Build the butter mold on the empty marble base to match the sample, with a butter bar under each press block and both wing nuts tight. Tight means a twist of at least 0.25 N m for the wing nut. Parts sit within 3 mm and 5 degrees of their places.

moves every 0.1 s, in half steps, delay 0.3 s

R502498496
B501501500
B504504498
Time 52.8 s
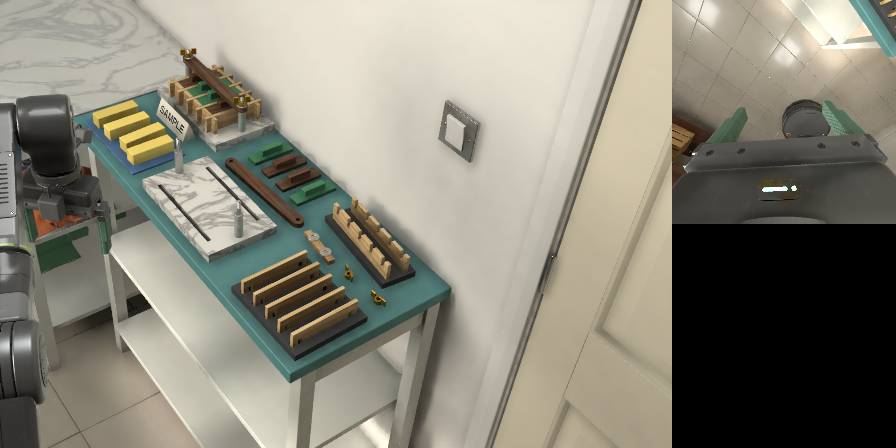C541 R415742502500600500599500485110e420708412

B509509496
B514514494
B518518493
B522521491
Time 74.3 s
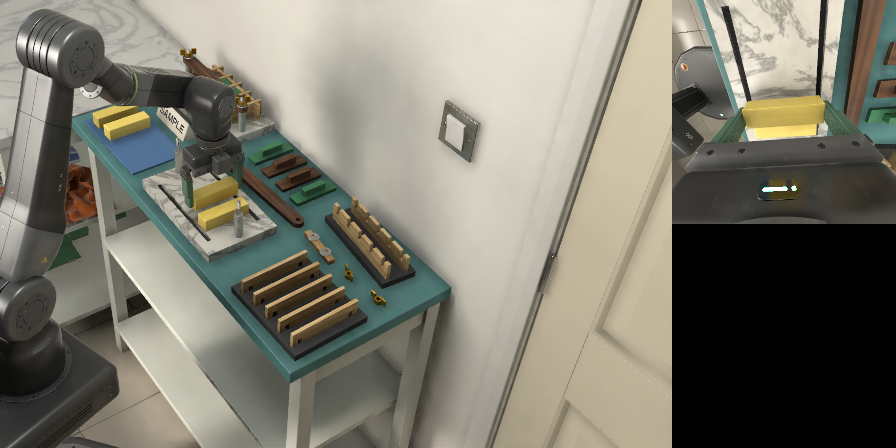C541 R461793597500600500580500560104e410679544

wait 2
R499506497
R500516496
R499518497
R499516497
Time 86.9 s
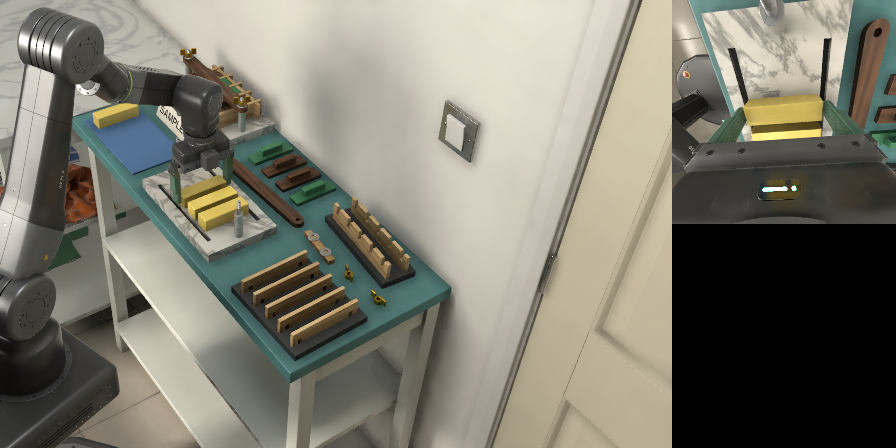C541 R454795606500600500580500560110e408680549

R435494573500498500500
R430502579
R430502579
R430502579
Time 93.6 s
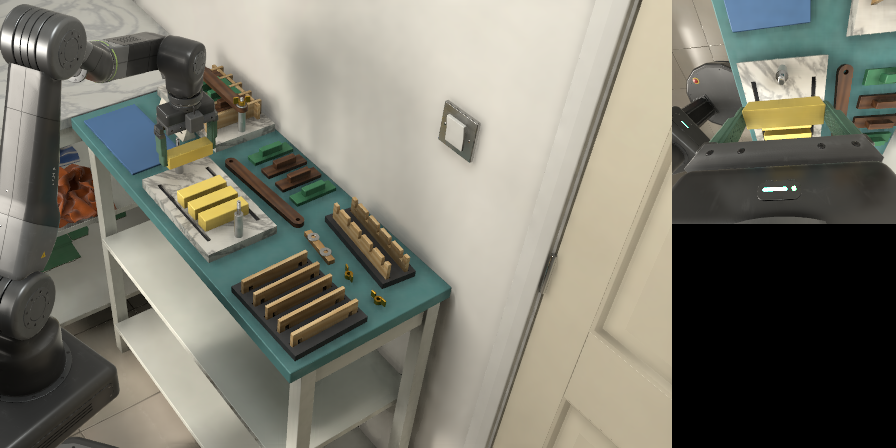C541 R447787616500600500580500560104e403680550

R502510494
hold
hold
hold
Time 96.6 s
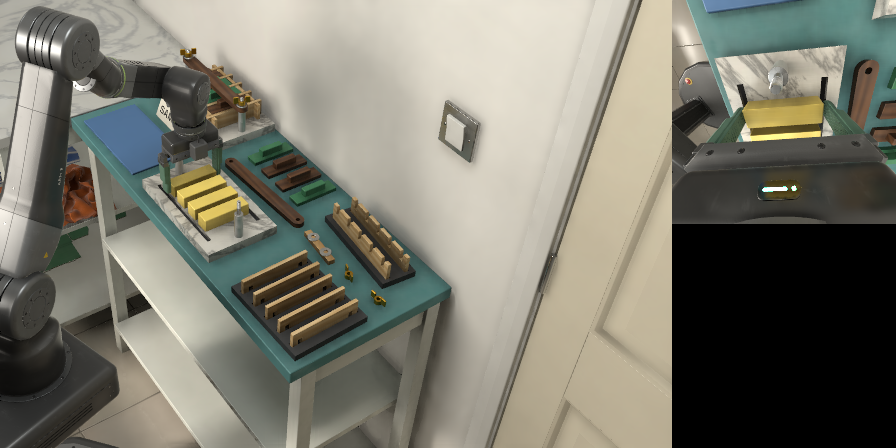C541 R448798615500600500580500560110e406683555

R584482465500504500500
R597494460500504500500
R601498460500504500500
R599500459500504500500
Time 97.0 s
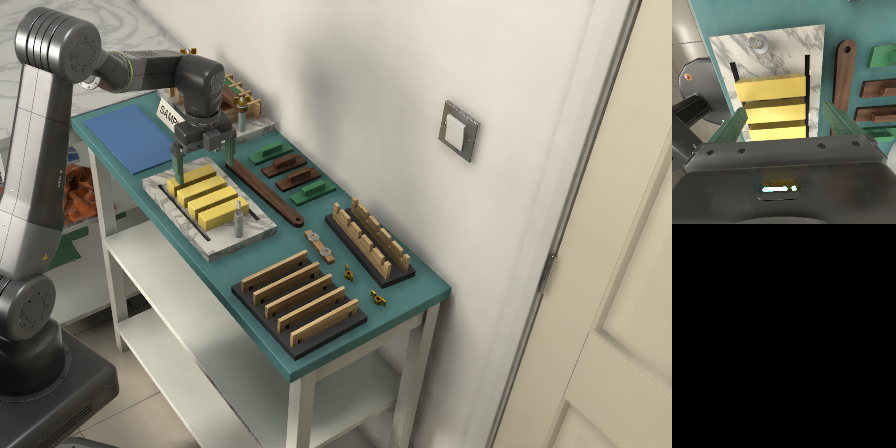C541 R460789610500600500581500559110e410681549

R599498459501504498500
R601498460501504498500
R601498460
R598500461498504499500
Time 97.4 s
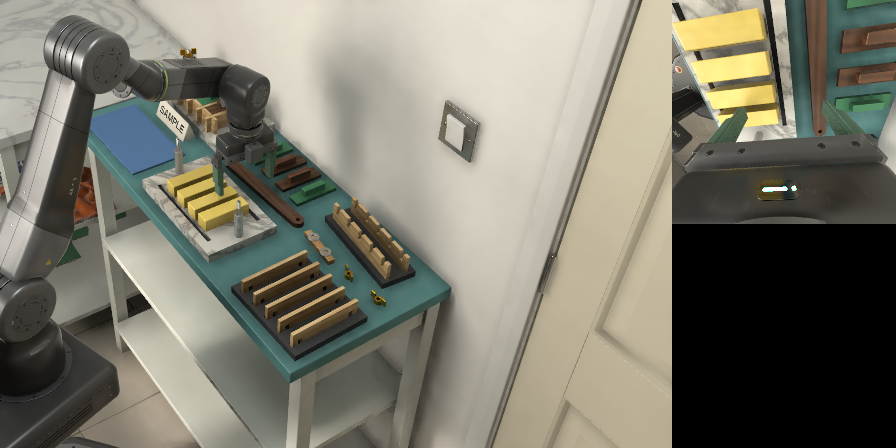C541 R482789601500600500582500557110e421684549

R598498461
R598498461501504498500
R598498461501504498500
R593498463500504500500
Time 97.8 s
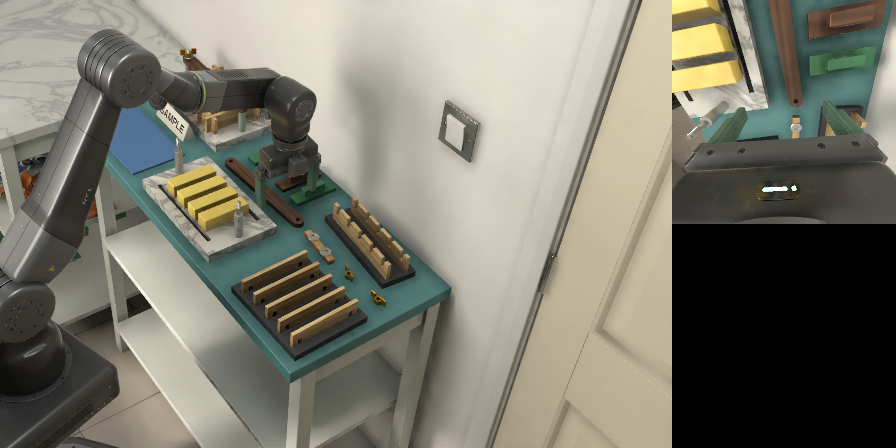C541 R505789592499600500584501555110e434690548

R584498465
R571498471501502498500
R555498477499502497500
R537498485
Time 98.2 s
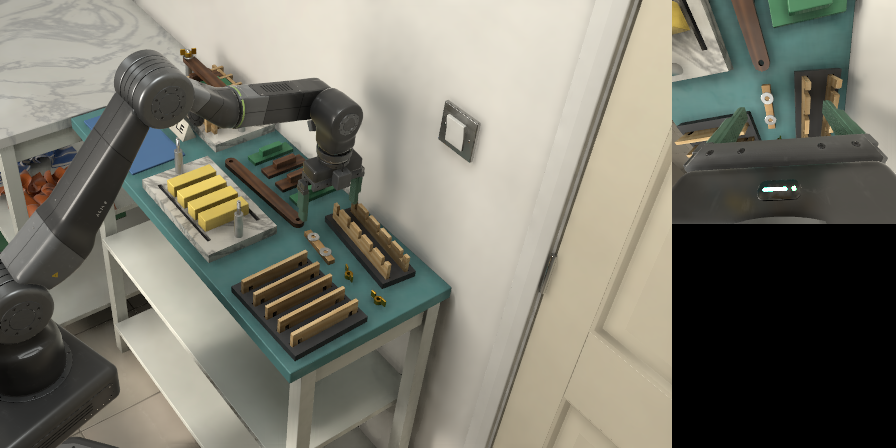C541 R525789584499600500585501553110e447699547

R524498490501502498500
R511498494
hold
hold
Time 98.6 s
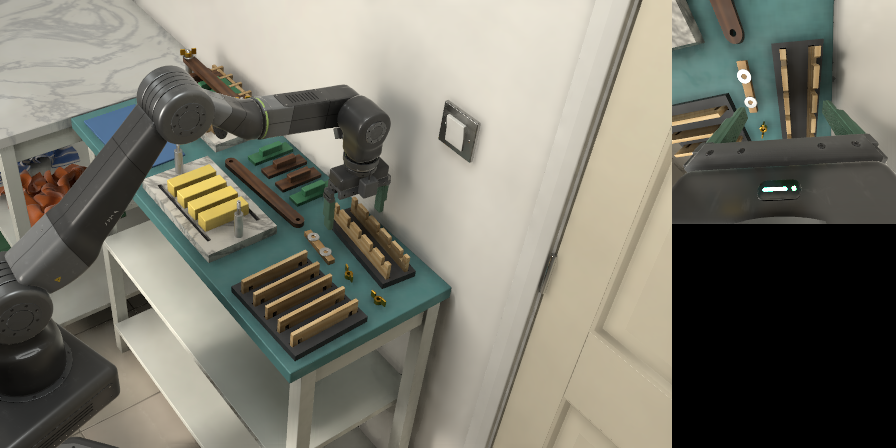C541 R535789581500600500586500552110e452703546

hold
hold
hold
R496498500
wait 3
R497498501500500500460
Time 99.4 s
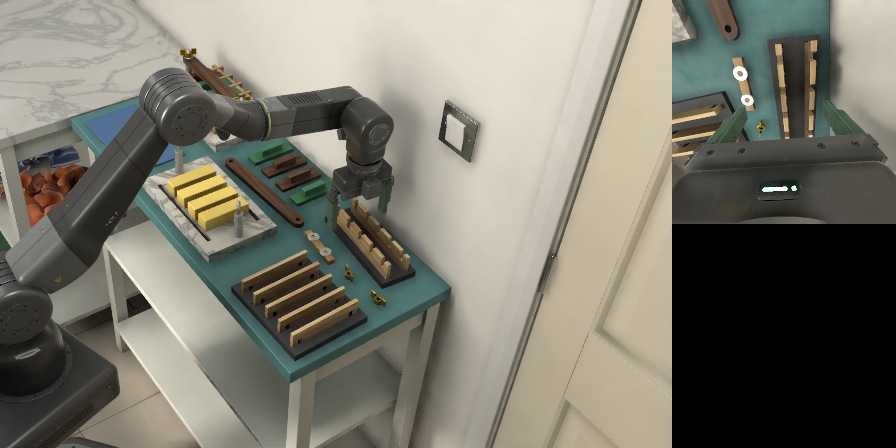C541 R536789580500600500586500551110e453704546

R497498501500500500460
R496498500500500500460
hold
R498496499500500500460
R498498499500500500460
R498498499500500500460
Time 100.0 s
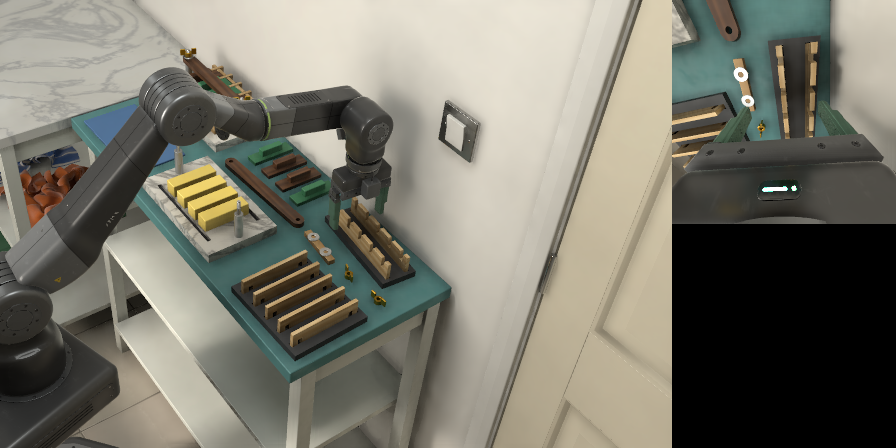C541 R535789581500600500586500551076e453704546

R498498499500500500460
R498498499500500500475
hold
hold
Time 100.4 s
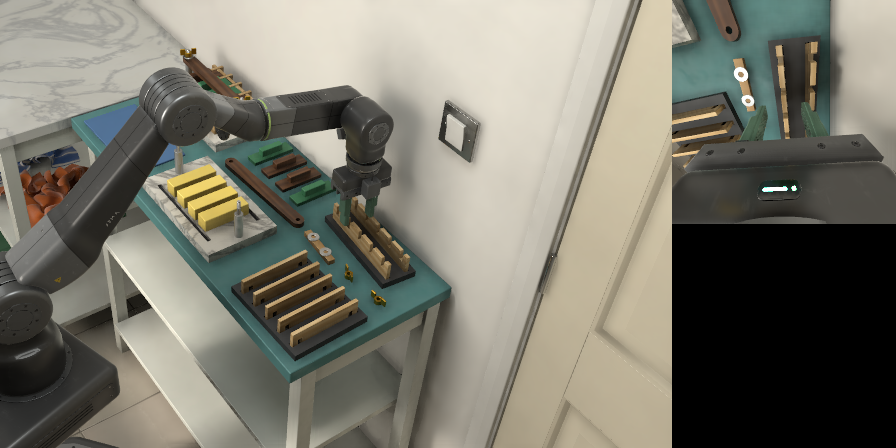C541 R535789580500600500586500551030e453704546

hold
R498502499
R497512501
R496520500
R496522500
R498520499
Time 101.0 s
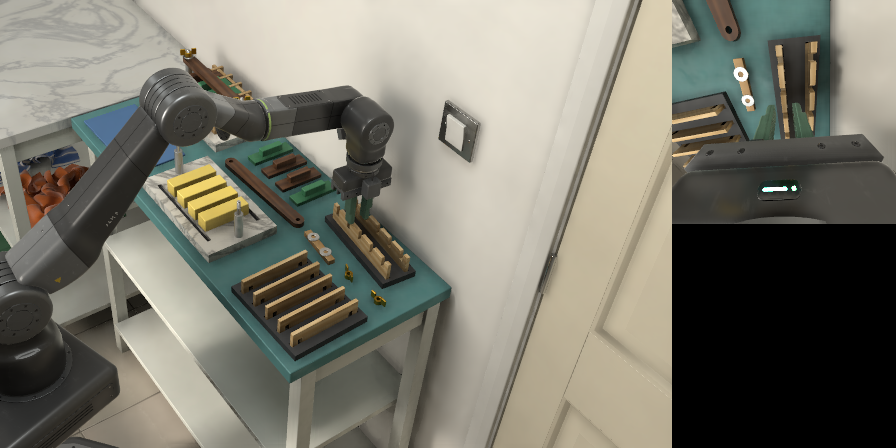C541 R536790580500600500586500551024e454704546

R498518499
R498512499
R498506499
R498502499
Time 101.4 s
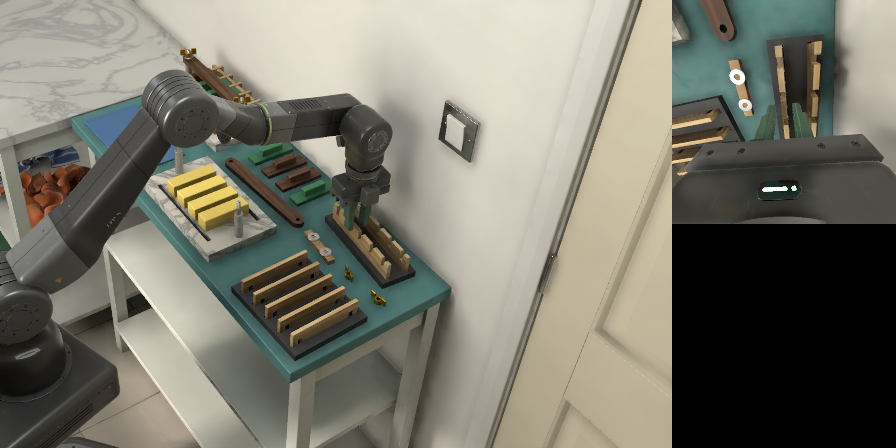C541 R535794581500600500586500551024e454705547

hold
hold
R496498500500500500476
hold
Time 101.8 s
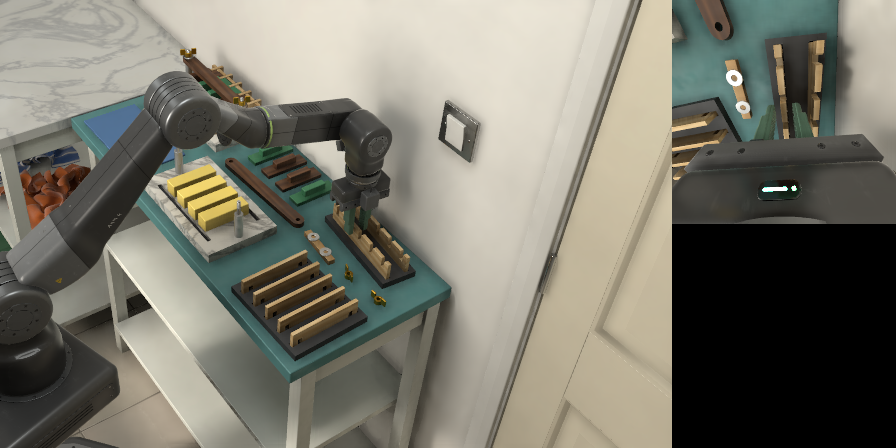C541 R535796581500600500586500551024e455706547

R498498499
hold
hold
hold
R498496499
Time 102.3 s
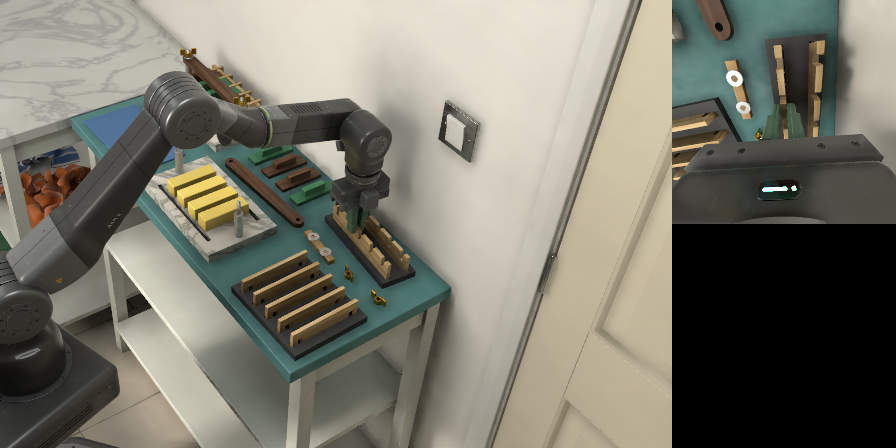C541 R535796581500600500586500551007e455706547

R498480499
R493462501
R468450504501498498500
R440450510
R417452513498498499500
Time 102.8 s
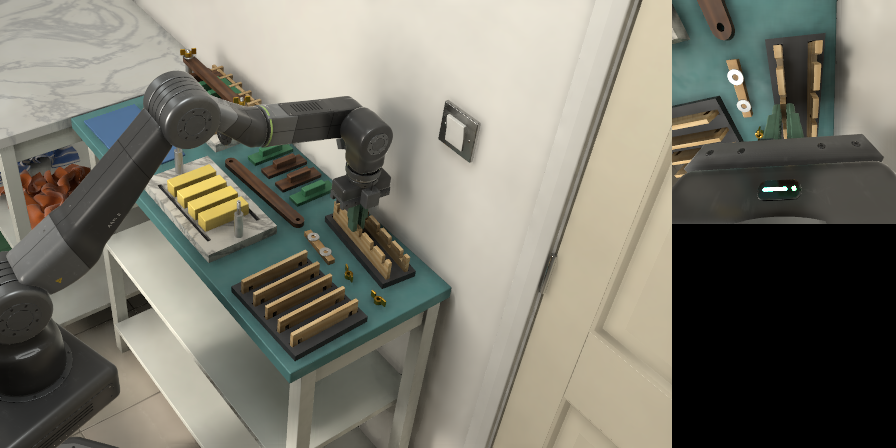C541 R535793581500600500586500551007e454705547

R405460515497496501500
R400462517
R400462517500498500500
R400462517502496501500
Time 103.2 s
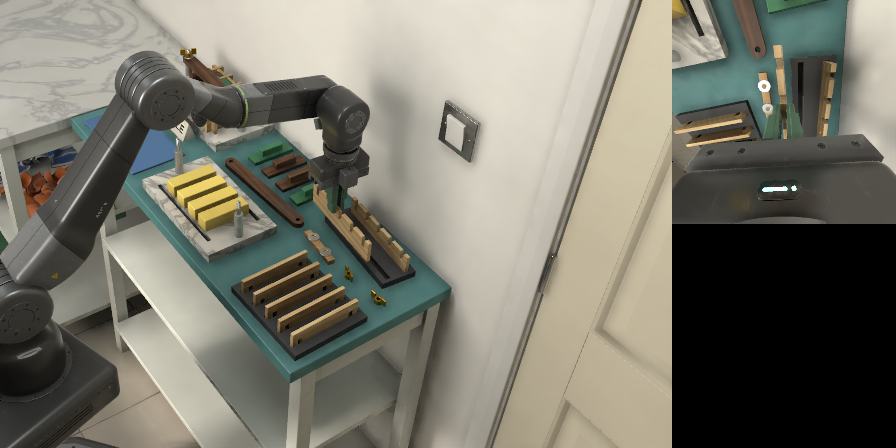C541 R522784583501600500585500553007e445696545

R400462517
R401462515499498502500
R401462515499496502500
R400464517
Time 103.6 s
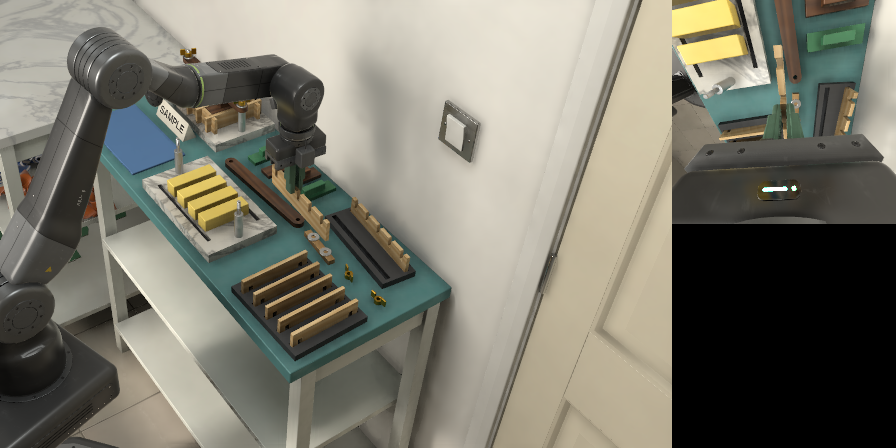C541 R497775587501600501583499555007e425682540

R400466517500498500500
R398476516500496500500
R396488516
R401512515499496502500
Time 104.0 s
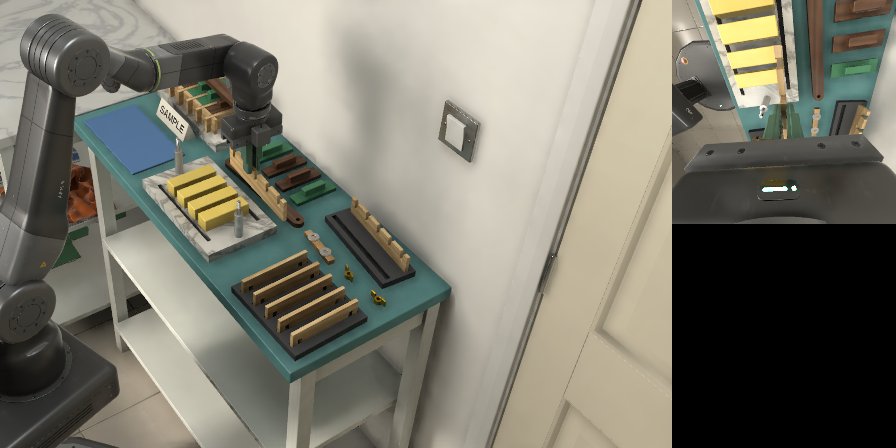C541 R476768591500600500582500557007e411675534

R407534516
R421548513
R435550510502498501500
R454546507
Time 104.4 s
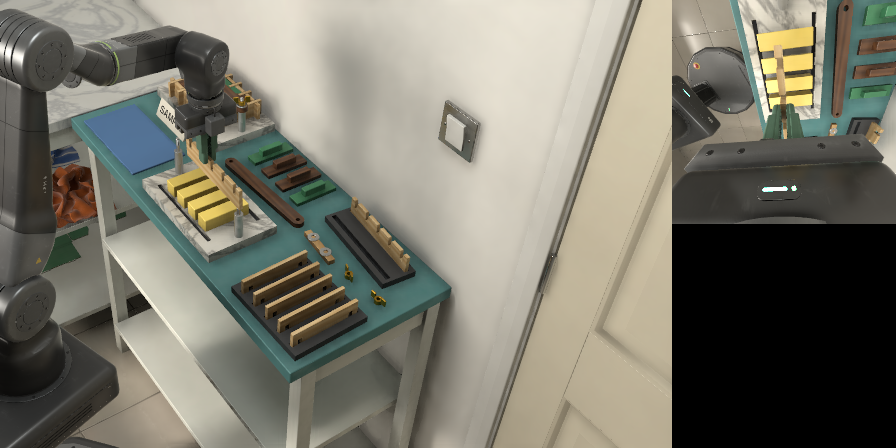C541 R454770595500600500581500559007e401672531

R471540503500498500500
R482528501
R489514500
R494506498
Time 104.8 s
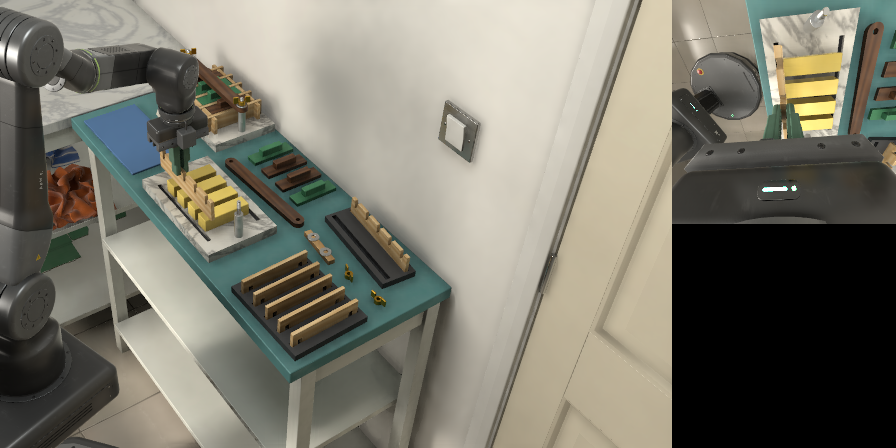C541 R443780597500600500580500560007e398672533

hold
R500498500
hold
hold
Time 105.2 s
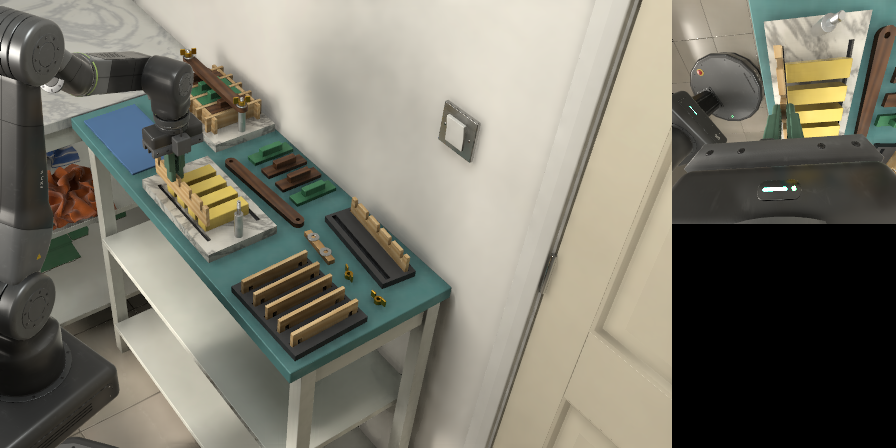C541 R442783597500600500580500560007e398673534

hold
R501500498
R502500496
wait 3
R497510501502500501500
R497522503505500504500
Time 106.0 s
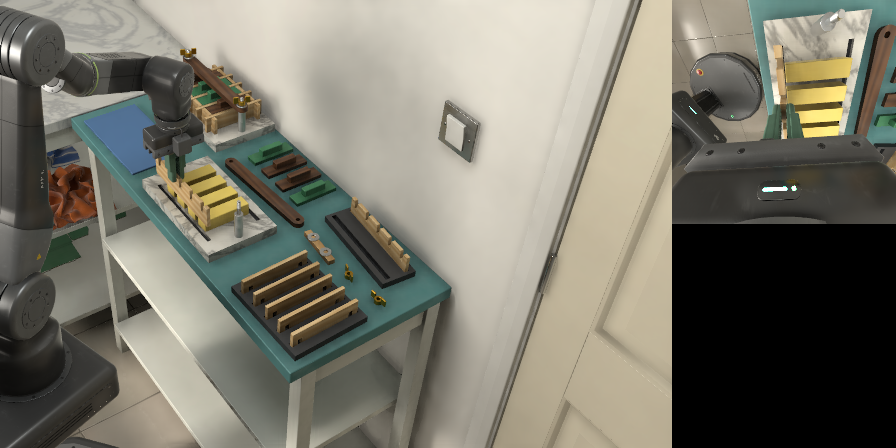C541 R442783597500600500580500560007e398673534

R497528501
R499526497
R499522497
R498516499
R499512497
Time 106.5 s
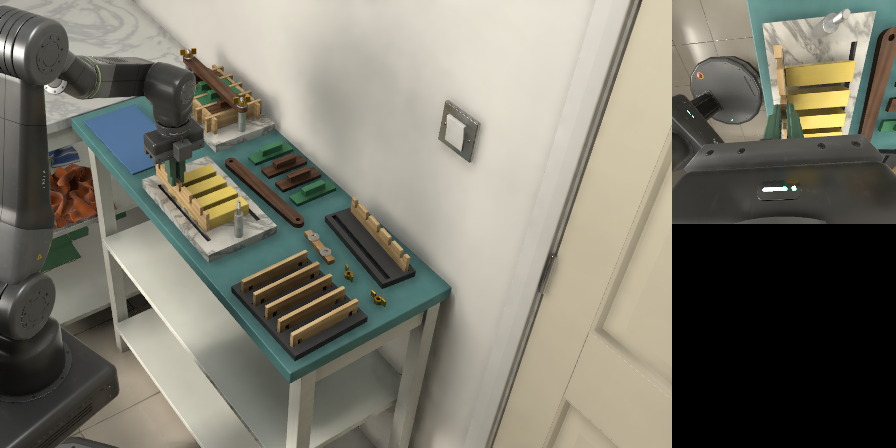C541 R442787598498600502580500560007e400673536

R501508498
R504504500
R507500499
R506500496
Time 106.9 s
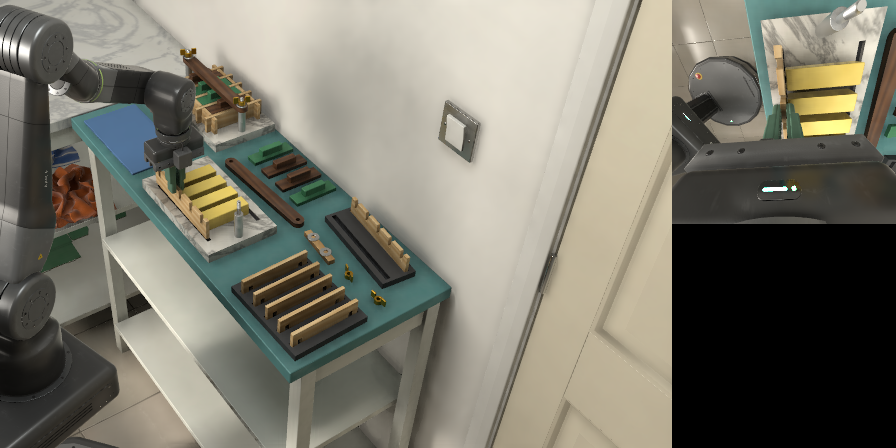C541 R442791598498600502580500560007e400674538

R505502493
R502504496
R498504499499500497500
R496506498497500497500
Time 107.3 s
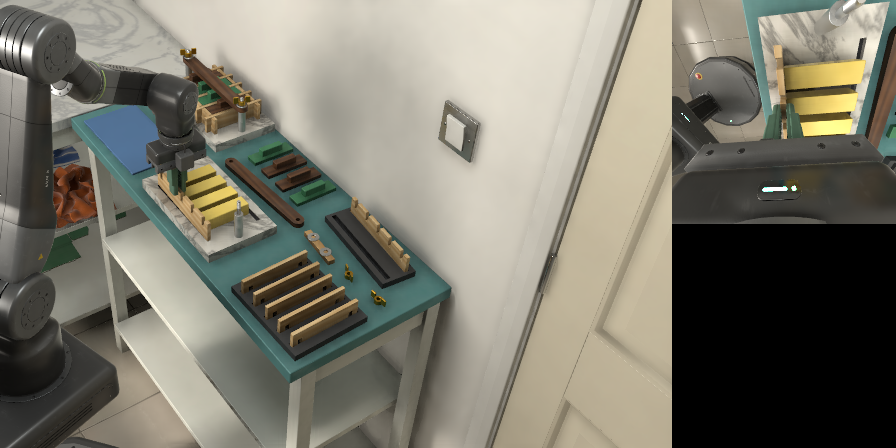C541 R443792597498600502580501560007e401675539

R496508498497500497500
R498504499
hold
hold
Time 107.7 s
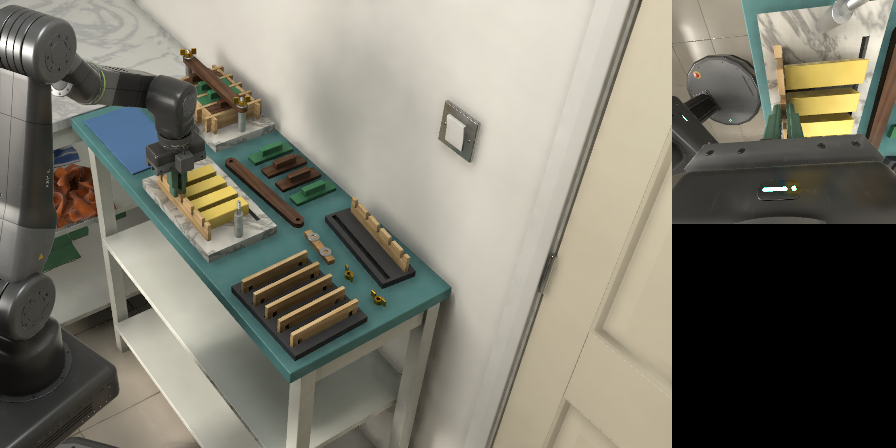C541 R443793597499600500580500560007e401675540

hold
R498500499500500500517
hold
hold
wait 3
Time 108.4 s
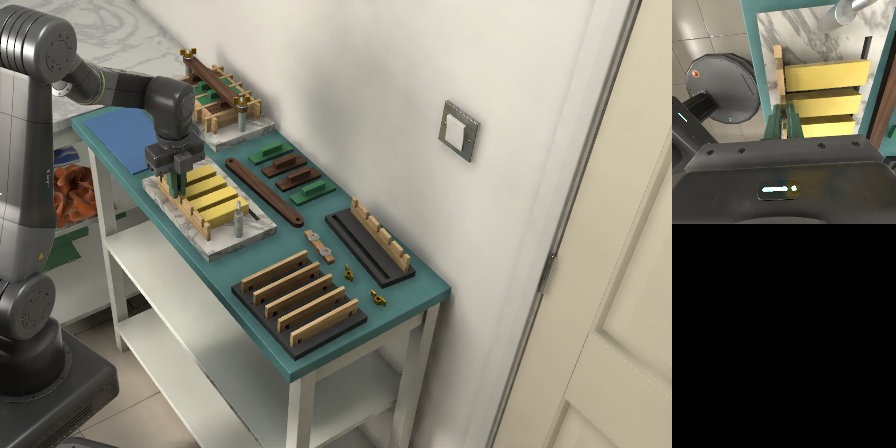C541 R442794597500600500580500560007e401675540

R501490498
R501472498
R518464494
R549468492500502500500
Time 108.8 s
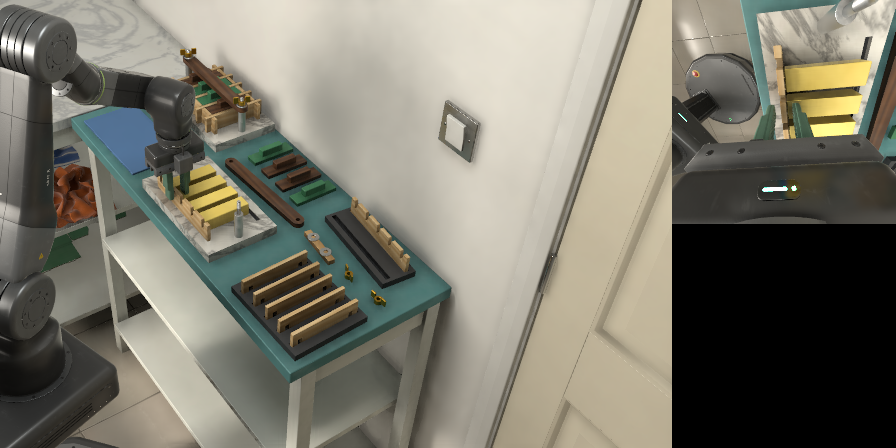C541 R442794597500600500580500560024e401675540

R577482491
R593494489501502498500
R600500487502504496500
R600500487502504496500
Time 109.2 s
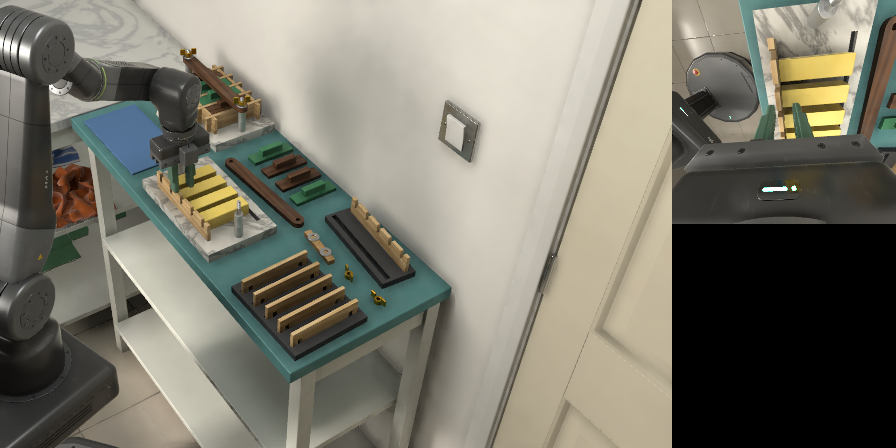C541 R450787596500600500580500560024e404675538

R600500487502502496500
R600500487502502496500
R600502487502504496500
R599502487502504496500
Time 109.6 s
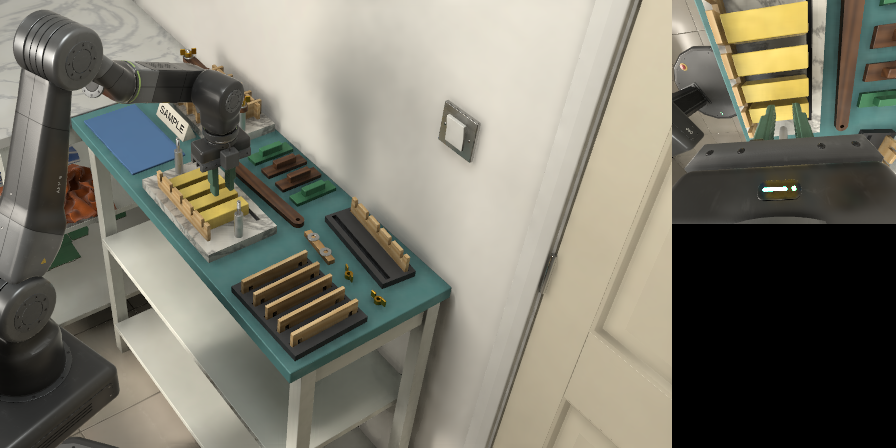C541 R469787594501600501582499558024e412678541

R599500487502502496500
R600500489502502496500
R600500489502504496500
R600500487503504497500
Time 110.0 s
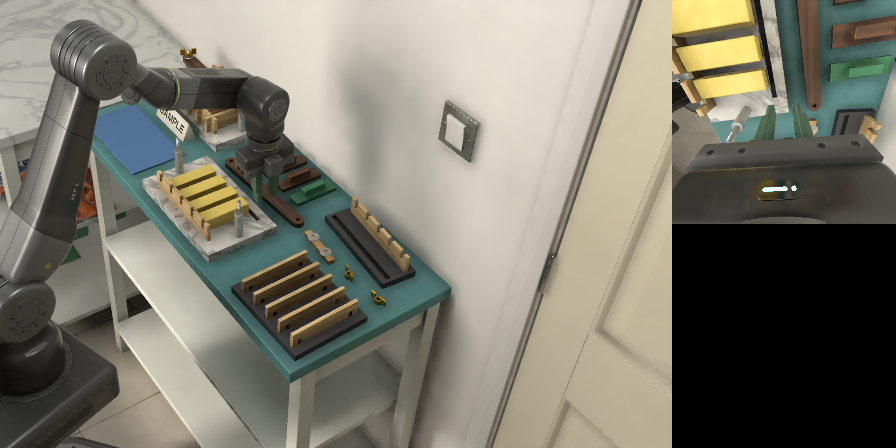C541 R491788592503600502583497556024e424683544

R600500487503502497500
R600502489502502496500
R593502489502504494500
R584500489
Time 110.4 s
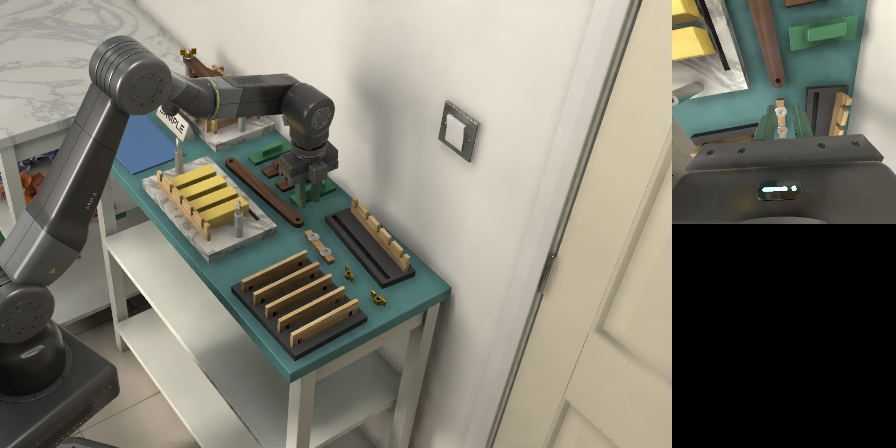C541 R513788589504600503584495554024e437691546

R569498490502502496500
R554500494502502496500
R538498496
R523498497
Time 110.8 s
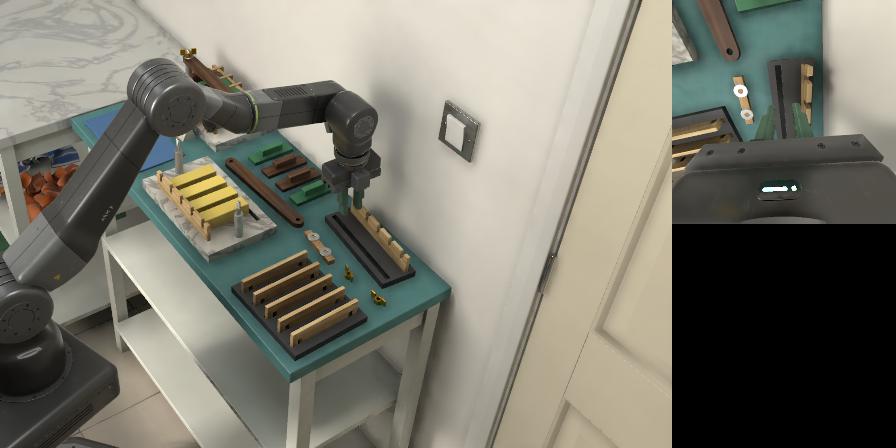C541 R536789587507600504585492552024e452704548

R512498498501500498500
hold
hold
hold
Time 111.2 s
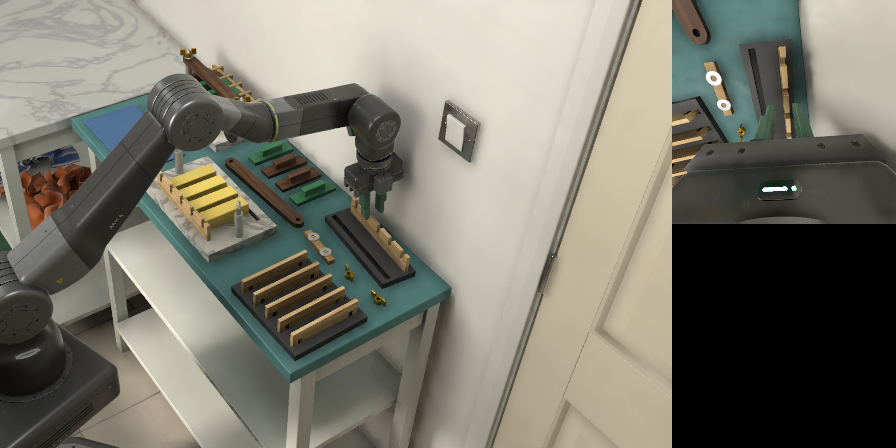C541 R544789586508600505585491552024e456708548

hold
hold
R496498500
hold
R496498500
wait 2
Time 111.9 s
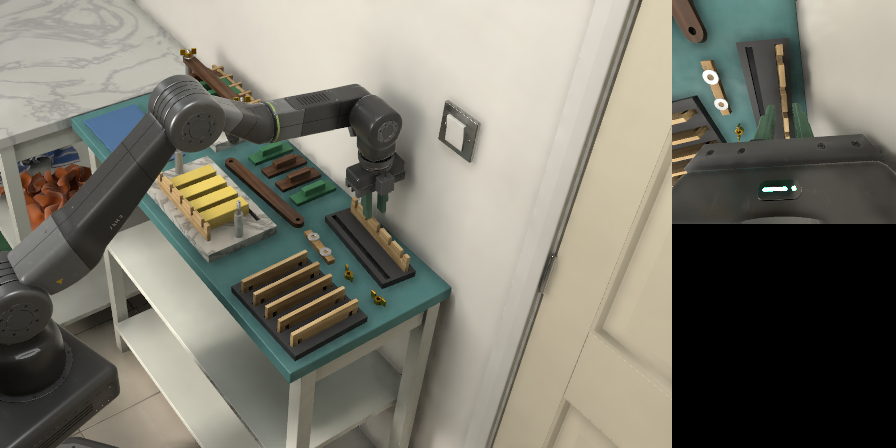C541 R544789586508600505585490551024e456708548

R497506501500500500510
R498516499
R496522498
R496522498
R497518501
R497514501
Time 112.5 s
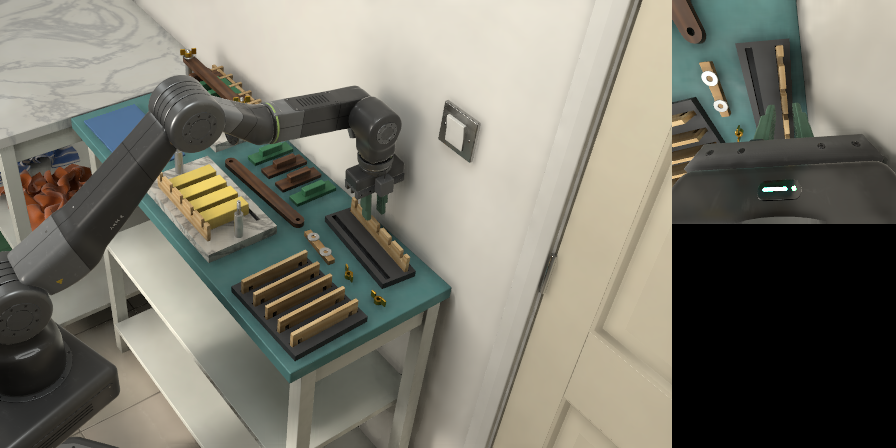C541 R544791586508600505585490551024e457709548

R496508498
R496504498
R498500499
hold
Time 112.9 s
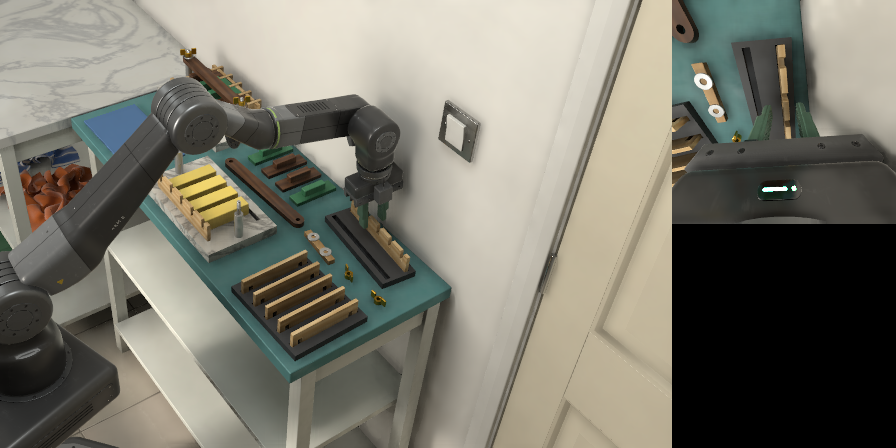C541 R544796586508600505585490551034e457710549

hold
hold
R498498499500500500466
hold
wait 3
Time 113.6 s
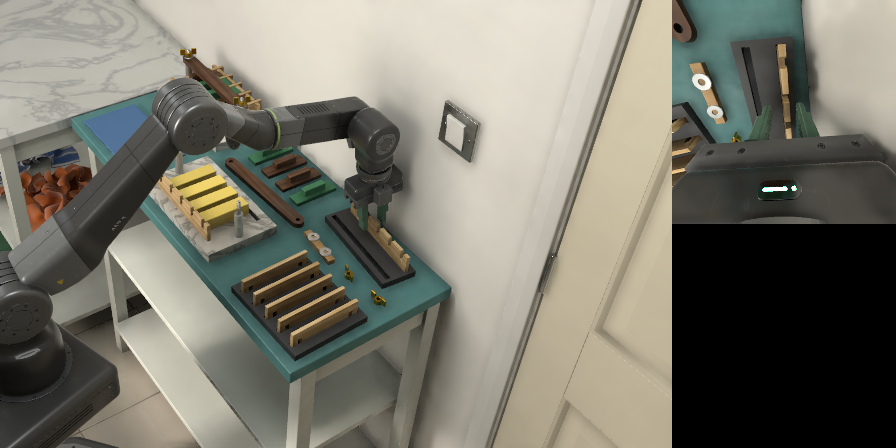C541 R544796586508600505585490551034e458710549

hold
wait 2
R496488500
R496470500
R481458505
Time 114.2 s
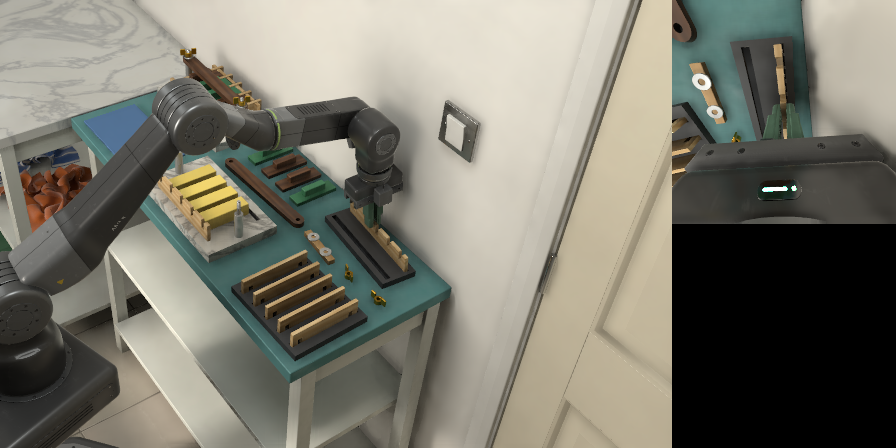C541 R544796586508600505585490551007e458710549

R452460517
R423468529500498500500
R406478535497496501500
R399484534497496503500
